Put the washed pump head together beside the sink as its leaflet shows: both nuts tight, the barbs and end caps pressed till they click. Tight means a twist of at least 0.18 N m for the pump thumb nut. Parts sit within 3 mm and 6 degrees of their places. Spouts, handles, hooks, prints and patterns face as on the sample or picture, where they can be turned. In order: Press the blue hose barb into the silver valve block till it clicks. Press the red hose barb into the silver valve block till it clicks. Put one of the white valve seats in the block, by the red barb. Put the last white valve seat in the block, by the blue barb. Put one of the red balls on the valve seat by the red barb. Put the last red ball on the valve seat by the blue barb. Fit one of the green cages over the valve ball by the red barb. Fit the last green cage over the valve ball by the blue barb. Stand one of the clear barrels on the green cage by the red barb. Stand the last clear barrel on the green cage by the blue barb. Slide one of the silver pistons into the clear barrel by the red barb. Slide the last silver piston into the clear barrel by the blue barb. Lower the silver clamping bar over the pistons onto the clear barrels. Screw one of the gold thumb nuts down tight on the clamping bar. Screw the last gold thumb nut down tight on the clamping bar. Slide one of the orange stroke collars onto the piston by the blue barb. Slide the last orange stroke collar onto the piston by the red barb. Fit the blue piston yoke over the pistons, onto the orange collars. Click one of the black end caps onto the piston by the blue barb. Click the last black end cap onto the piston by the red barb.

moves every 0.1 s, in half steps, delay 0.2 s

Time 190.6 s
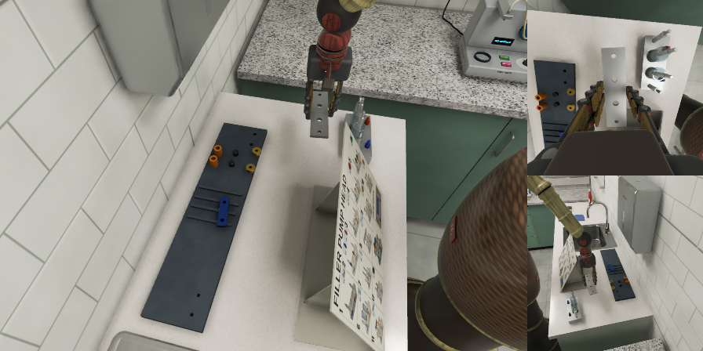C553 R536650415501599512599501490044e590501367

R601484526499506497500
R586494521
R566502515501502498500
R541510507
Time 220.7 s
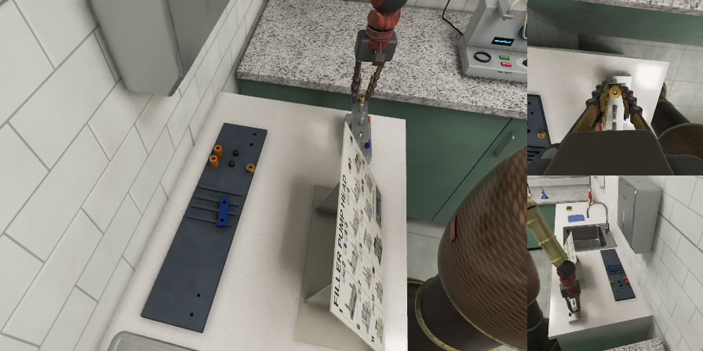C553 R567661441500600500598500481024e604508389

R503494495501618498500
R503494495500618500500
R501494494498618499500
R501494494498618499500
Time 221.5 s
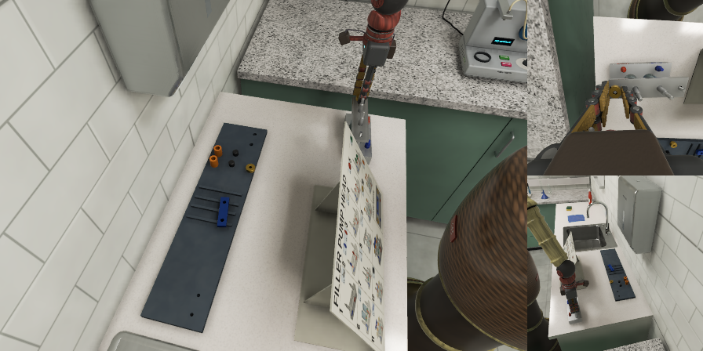C553 R567661441500600501476501403024e604508388

R500494496500542500505
R500494496500510500500
R500494496500476500500
R502496496500448500500
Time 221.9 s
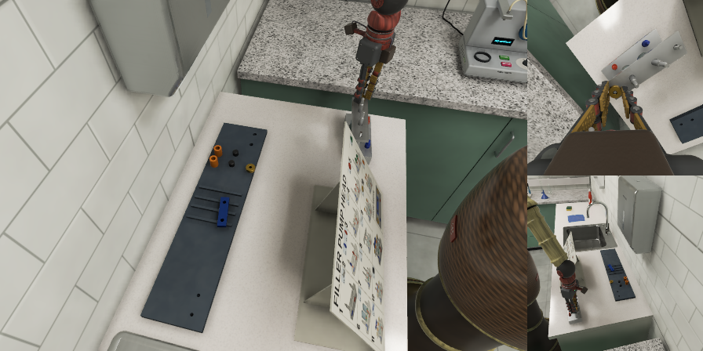C553 R567661440500600501430500429026e604508388

R503498499500420500500
R503498499500398500500
R503498499500386500500
R502496496500384500500
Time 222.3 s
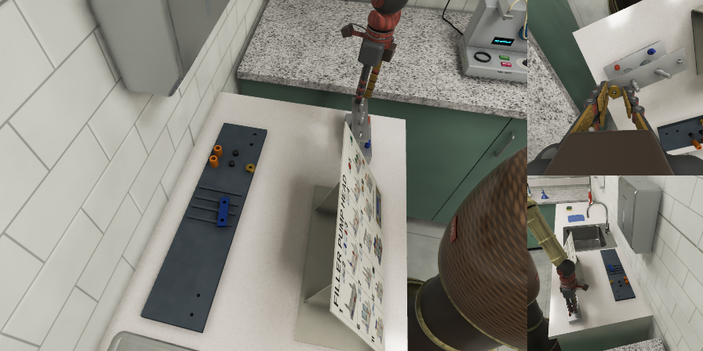C553 R567661440500600501456501410029e604508388

R502496496499384502500
R501496498499384502500
R503496499500386500500
R502496501500386500500
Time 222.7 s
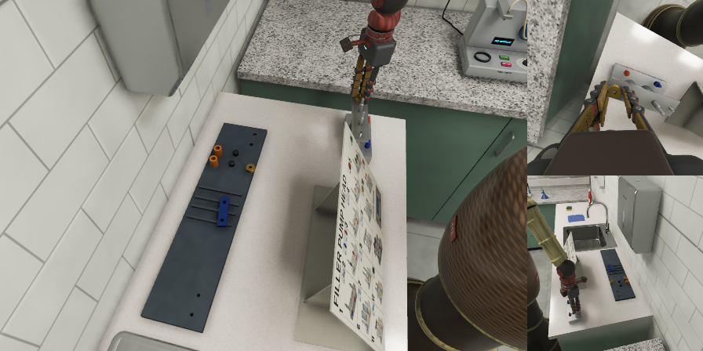C553 R567661440500600500533500406029e604508388

R501496498500384500500
R501496498500384500500
R501496498502384501500
R501496498502386501488
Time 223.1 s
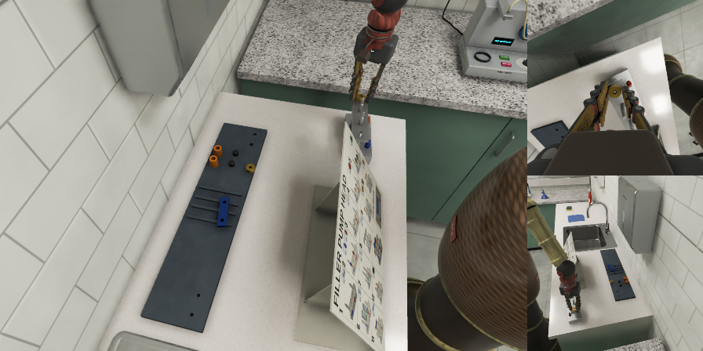C553 R567661441500600500594500467029e604508388

R501496498500398500500
R501496498500416500500
R501496498500448500500
hold
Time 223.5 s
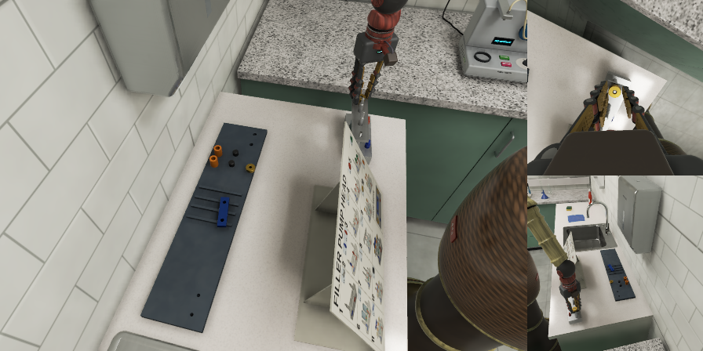C553 R567661441500600500594500533029e604508388

hold
hold
hold
hold
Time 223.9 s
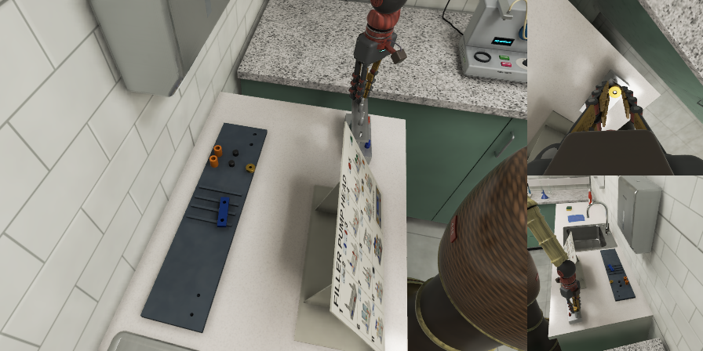C553 R567661441500600500584500554025e604508388

R502496496500532500500
R502496496500564500504
R504496497500594500500
R504496497500606500500
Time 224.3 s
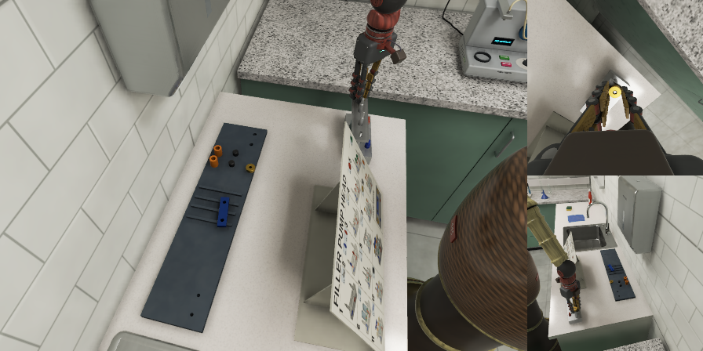C553 R567661441500600500588500548024e604508388

R503496495500614500500
R503496495500616500500
R503496495500616500500
R503496495500616500500
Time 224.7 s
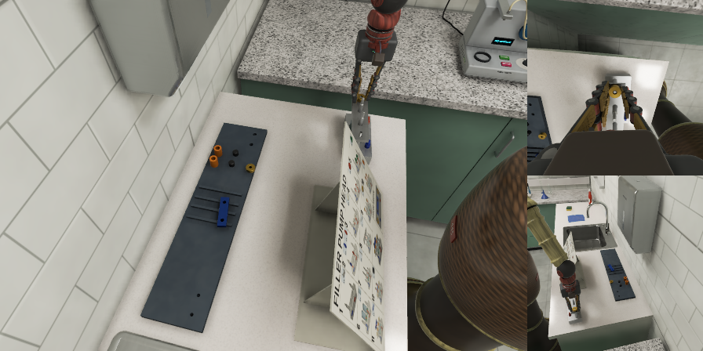C553 R567661441500600500598500480024e604508388

R503496495500616500500
R503496495500616500500
R501496494500616500500
R501496494498616499500
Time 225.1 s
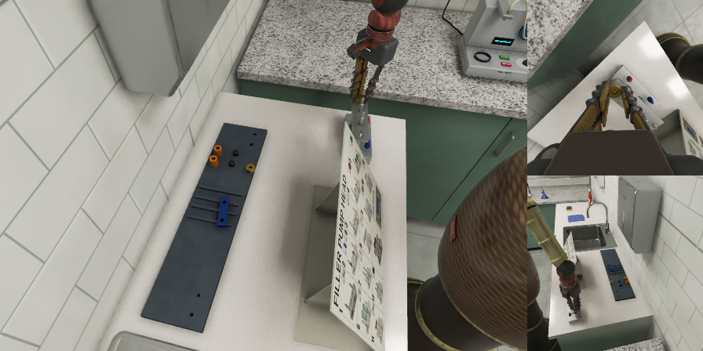C553 R567661441500600500553500415024e605508388

R501496494498616499500
R500496496498612499500
R500496496498596499500
R500496496500574500510
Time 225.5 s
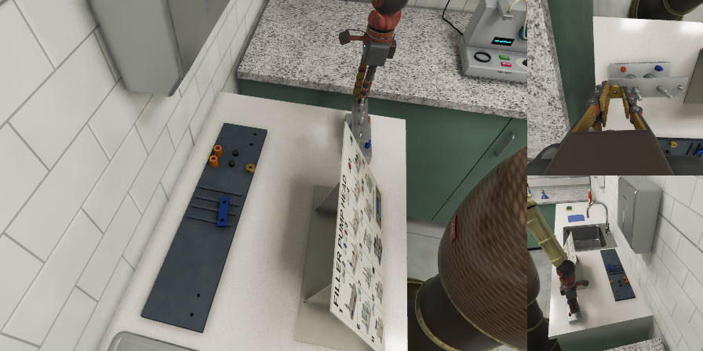C553 R567661441500600501476501403024e605508388

R500496496500540500505
R500496496500510500500
R500496496500476500500
R502496496500448500500
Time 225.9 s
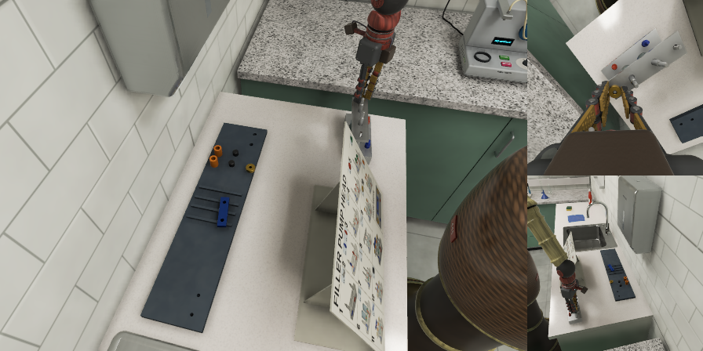C553 R567661440500600501431500428024e604508388

R504496497500418500500
R503496499500398500500
R503496499499388502500
R501496498499386502500
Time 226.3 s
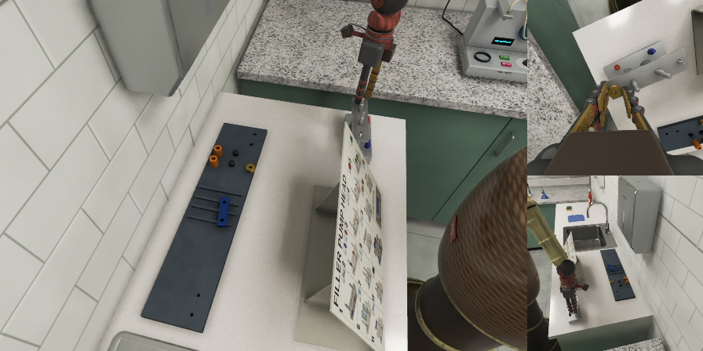C553 R567661440500600501456501410029e604508388

R503496499500384500500
R503496499500384500500
R503496499500384500500
R501496498500386500500
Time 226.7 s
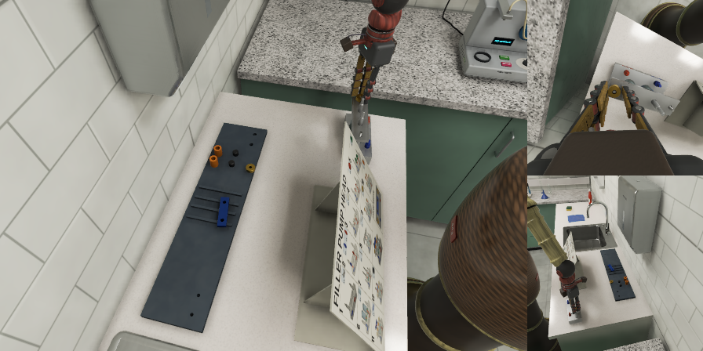C553 R567661440500600500533500405029e605508388

R501496498502386501500
R501498498500386500500
R501498498500384500500
R501496498500386500488
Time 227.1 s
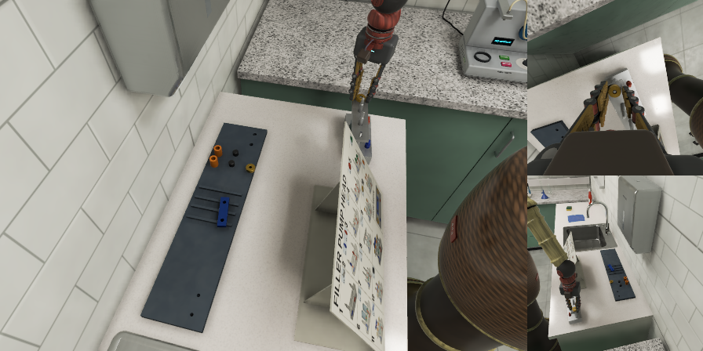C553 R567661441500600500590500457029e605508388

R501496498499398502500
R501496498500416500500
R501496498500450500500
R501496498502480501500
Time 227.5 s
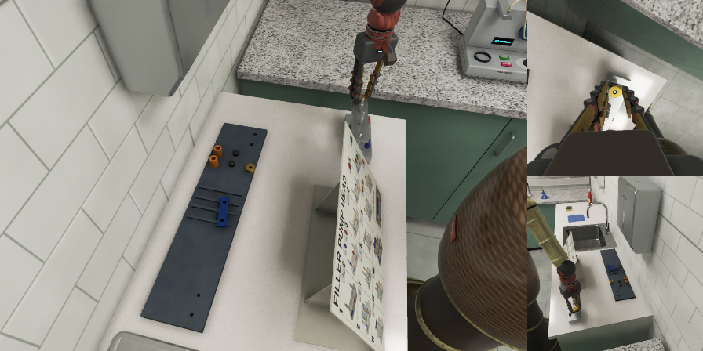C553 R567661441500600500595500532029e604508388

R502496496
hold
R502496496500500500500
hold
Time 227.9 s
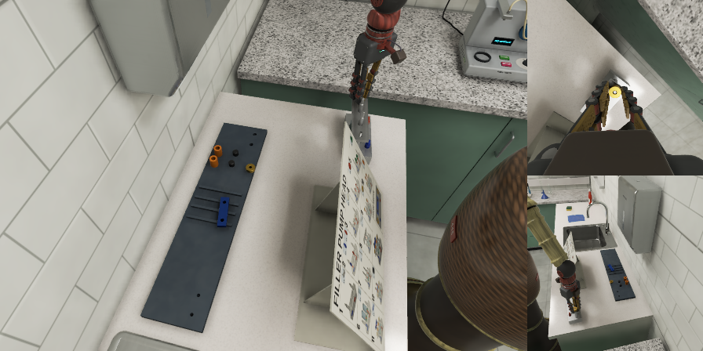C553 R567661441500600500585500553024e604508388

R502496496500500500504
hold
hold
R502496496500530500500
R502496496500564500500
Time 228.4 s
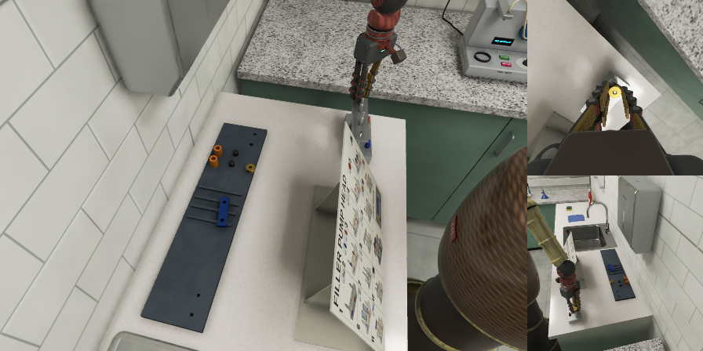C553 R567661441500600500585500553024e604508388

R504496497500594500500
R504496496500606500500
R503496495498614499500
R503496495498616499500
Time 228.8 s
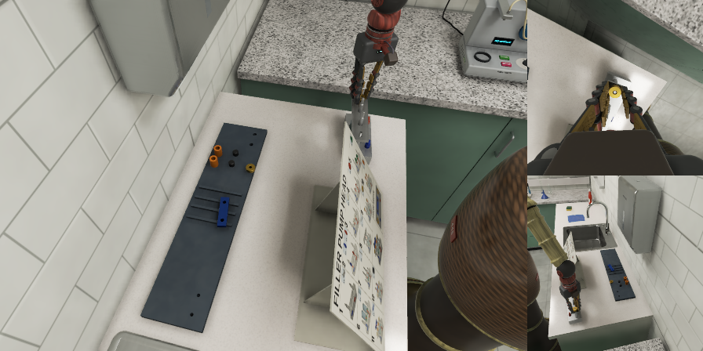C553 R567661441500600500598500518024e605508388

R503496495500616500500
R503496495500616500500
R501496494500616500500
R501496494498616499500
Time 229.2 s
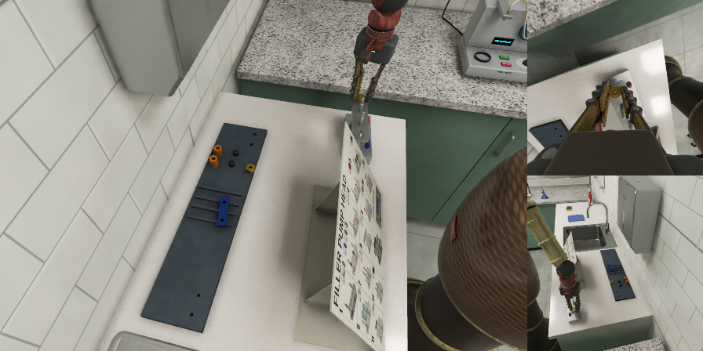C553 R567661441500600500582500443024e605508388

R501496494498614499500
R501496494498614499500
R501496494498616499500
R500496496498614499500
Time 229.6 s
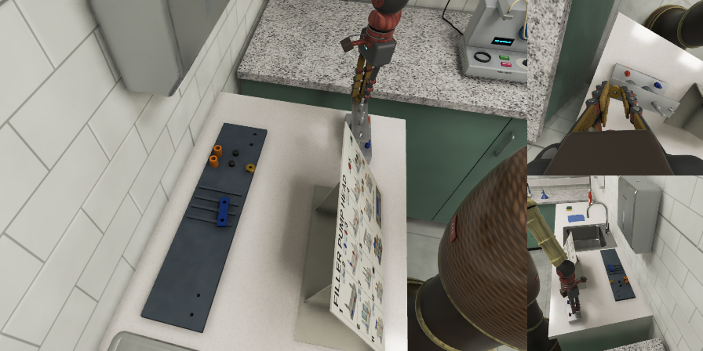C553 R567661441500600501516501401024e605508388

R500494496498596499500
R500494496498572499510
R500494496500540500505
R500494496499510502500
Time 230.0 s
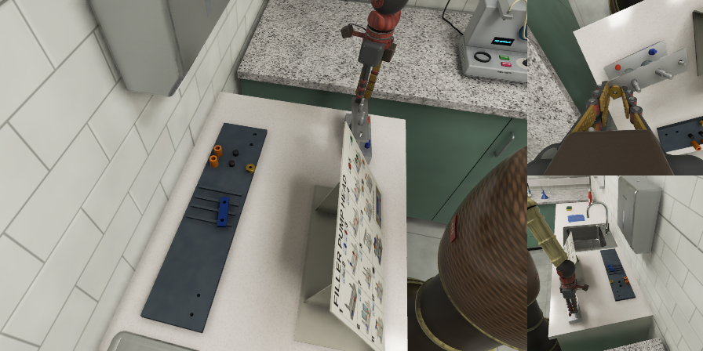C553 R567661440500600501444501417024e604508388

R500494496499476502500
R501496498500448500500
R503498499500420500500
R503498499500398500500
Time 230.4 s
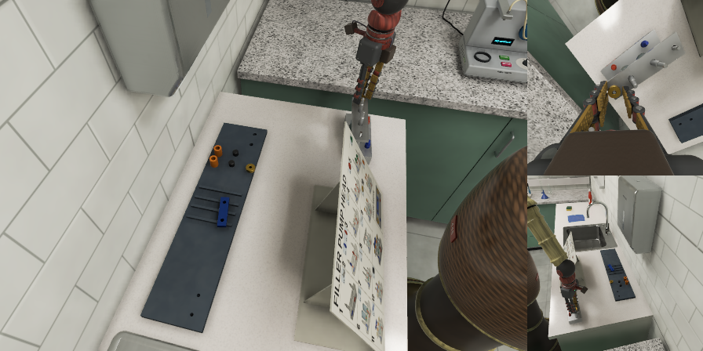C553 R567661440500600500435500424029e605508388

R503496499500388500500
R503496499500386500500
R501496498500386500500
R502496496499386502500
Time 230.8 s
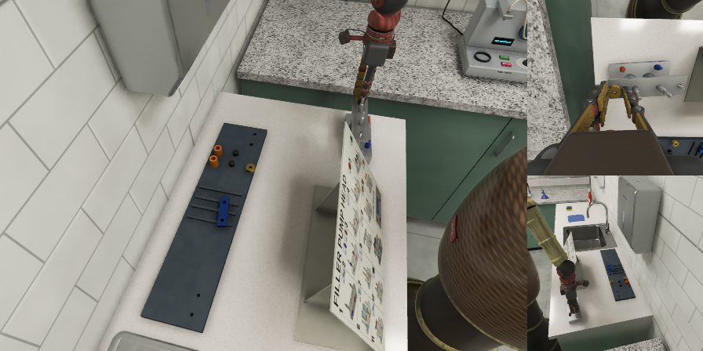C553 R567661440500600500493500400029e604508388

R501496498499386502500
R503496499500384500500
R503498499502384501500
R501496498502386501500
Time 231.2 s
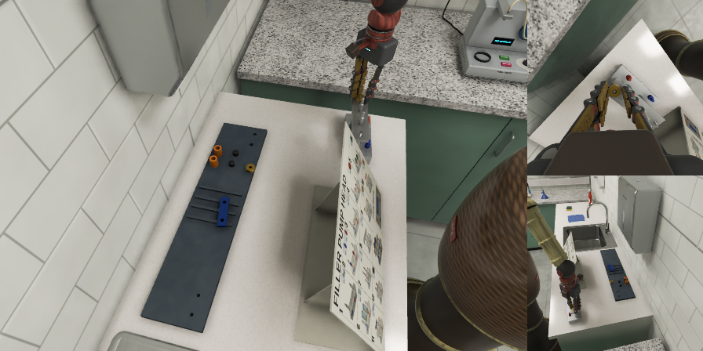C553 R567661440500600500566500425029e605508388

R501496498500386500500
R501496498500388500488
R501498498500398500500
R501496498500416500500
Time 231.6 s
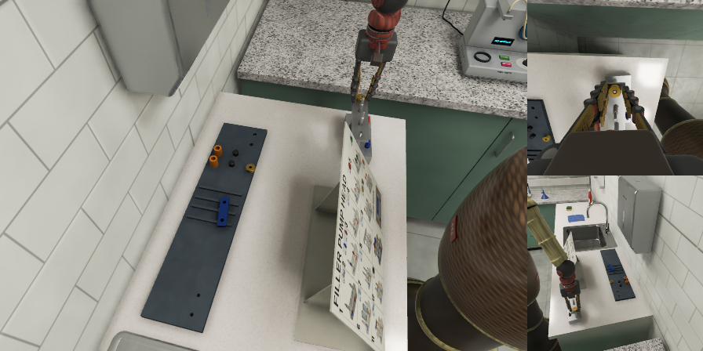C553 R567661441500600500600500495029e605508388

R501496498500448500500
hold
hold
hold
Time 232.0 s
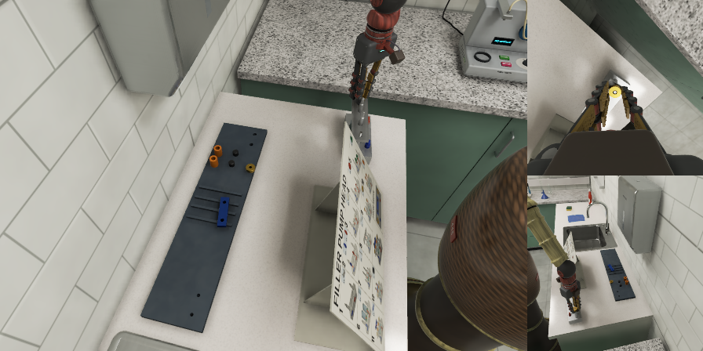C553 R567661441500600500586500551025e604508388

hold
hold
R502496496500532500504
R504496497500564500500
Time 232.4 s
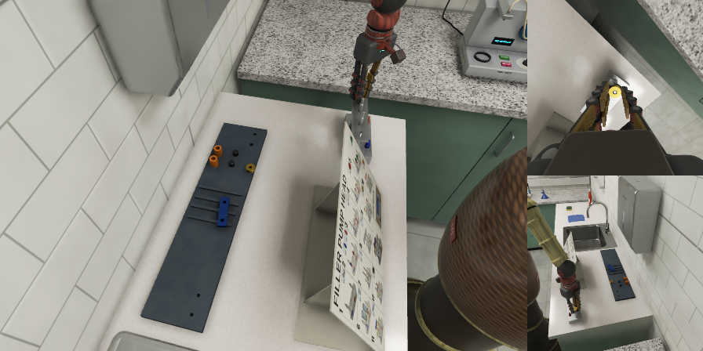C553 R567661441500600500586500552024e604509388

R504496497500592500500
R504496496500606500500
R503496495500614500500
R503496495500616500500
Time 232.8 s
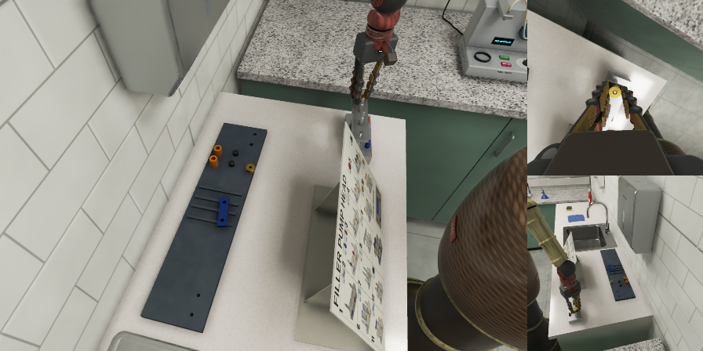C553 R567661441500600500598500517024e605508388

R503496495500616500500
R503496495500610500500
R501496498500474500500
hold
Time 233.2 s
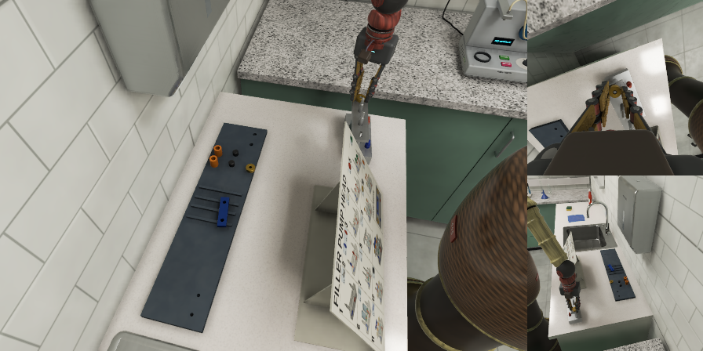C553 R567661441500600500582500442024e605508388

hold
hold
hold
R501496498500526500490
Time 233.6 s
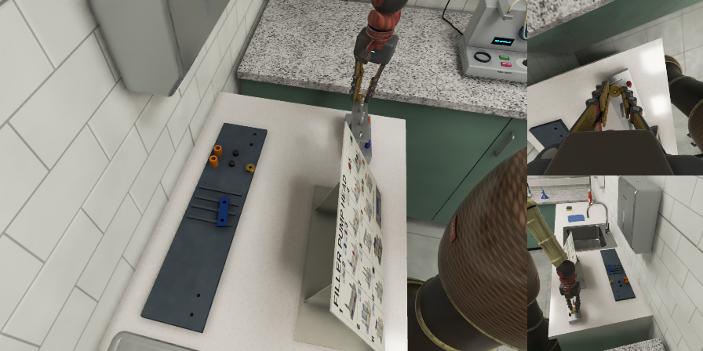C553 R567661441500600500588500452024e605508388

R502496496500554500500
R502496496500570500500
R502496496500566500500
R502496496500544500500
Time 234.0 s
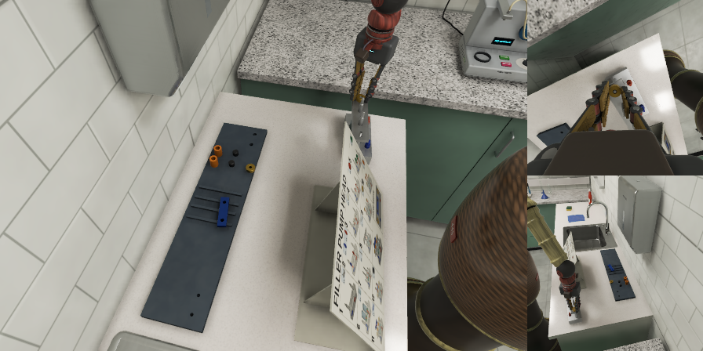C553 R567661441500600500579500438024e605508388

R504496497500520500500
hold
hold
R504496497501504498500
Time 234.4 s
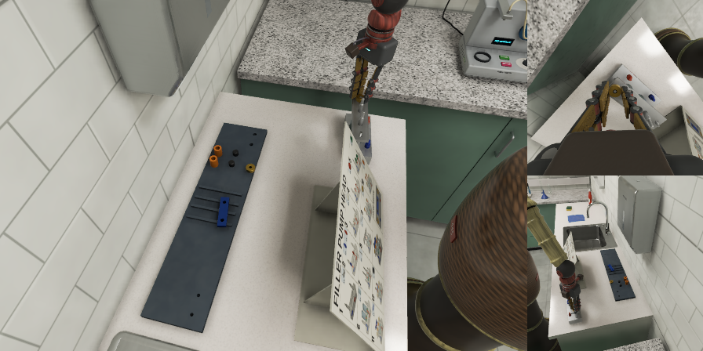C553 R567661441499600500557500418024e605508388

hold
hold
hold
R504496497500502500510
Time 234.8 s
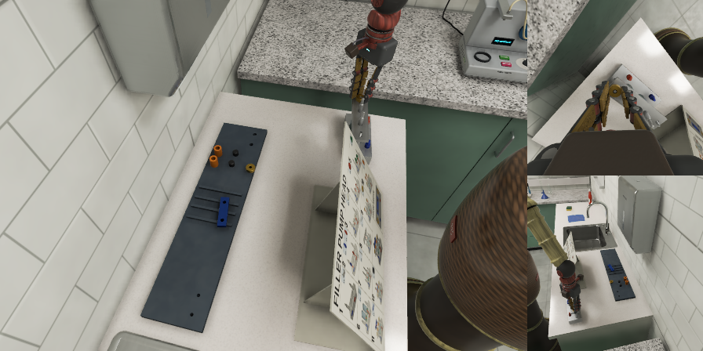C553 R567661441500600500556500417024e605508388

R504496497500502500506
hold
hold
hold
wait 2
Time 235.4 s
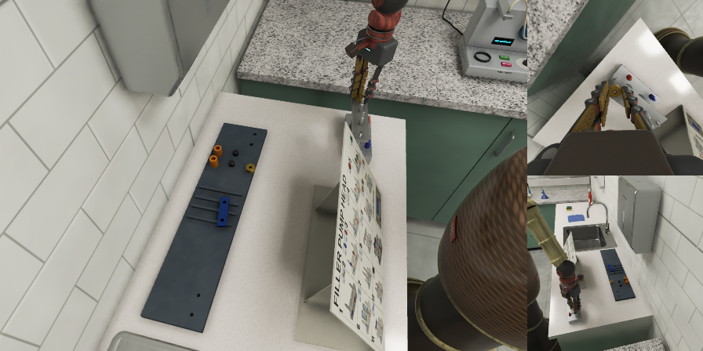C553 R567661441500600500556500417029e605508388

hold
hold
R500482496
R496466496
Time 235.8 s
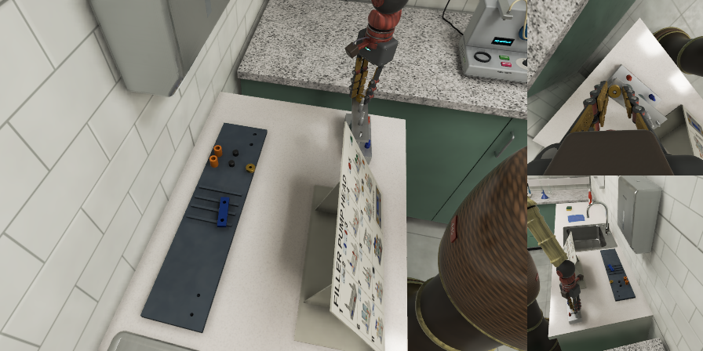C553 R567661441500600500555500417030e605508388

R478456495500490500500
R459460493500480500507
R447472489500470500500
R447484485500464500500
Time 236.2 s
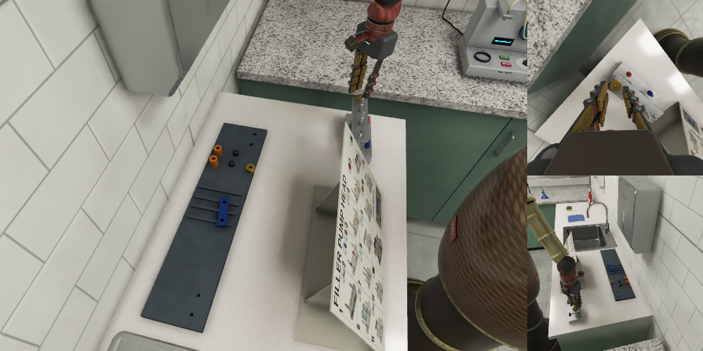C553 R565655440500600500559500419030e605506386

R451496478500460500500
R452498476502458501500
R456502471500458500500
R456504471499460502500
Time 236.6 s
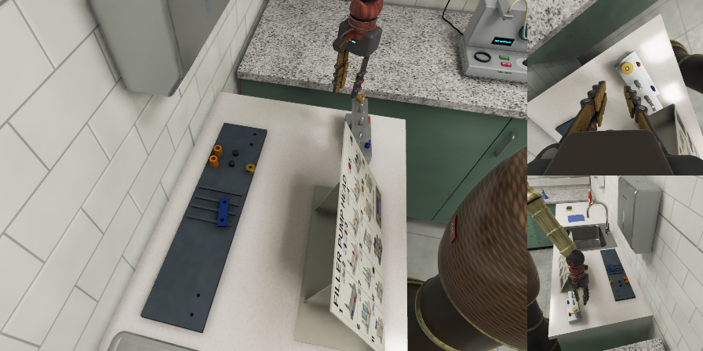C553 R554653437500600500577500436037e600506383

R456506471499460502500
R454506472501460503500
R454506470500460500500
R458508468500460500500
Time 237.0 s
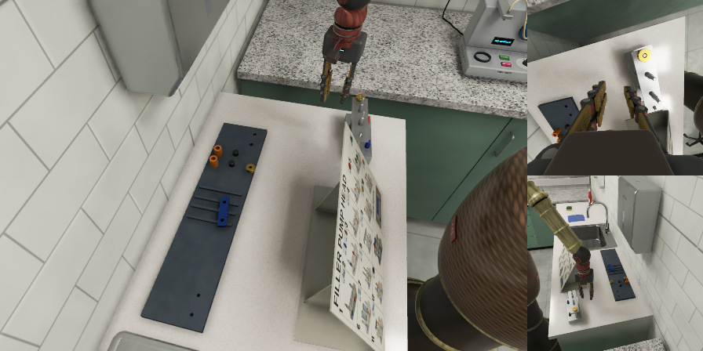C553 R544655432500600500592500461037e595507381

R457510470500460500500
R457510470501458503500
R457510470499458502500
R458510468500460500500
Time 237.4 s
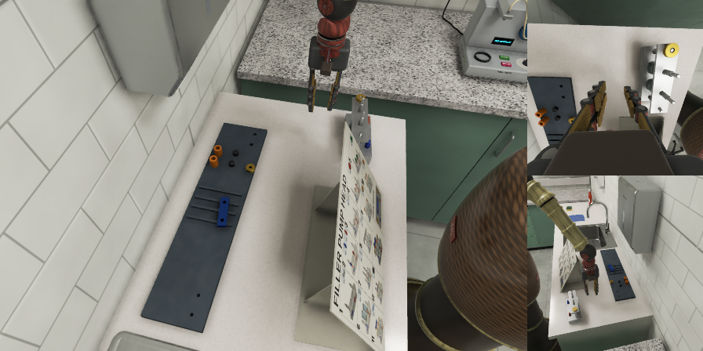C553 R535657426501600500599500488037e590510379

R458510468500460500500
R458510468499460502500
R458510468499460502500
R457510470502460501500
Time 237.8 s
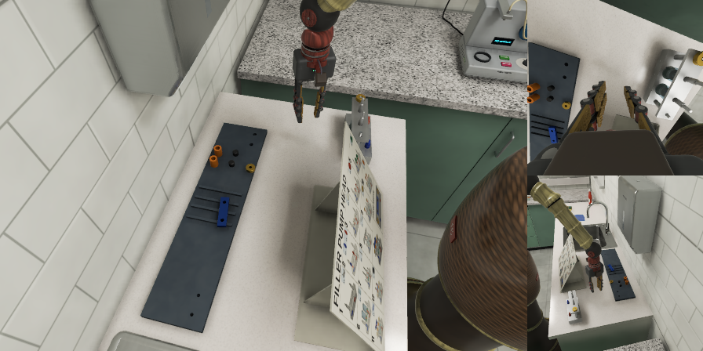C553 R526660420501600500599499517037e584513377

R458510468502460501500
R461514467500460500500
R460512469499460502500
R459512470499458502500
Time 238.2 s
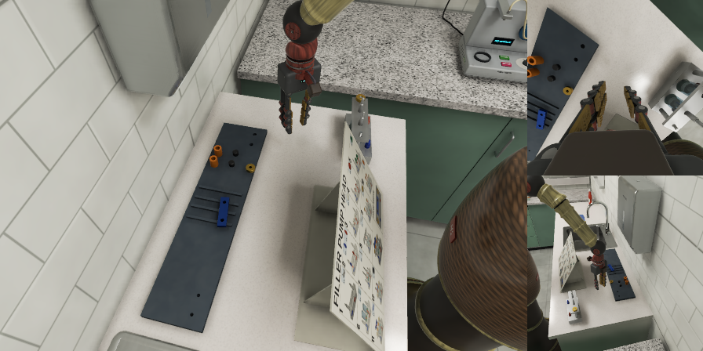C553 R518663414500600501590499544037e578516374

R459512470499458502500
R459512470500460500500
R458512468500460500500
R458512468499460502500
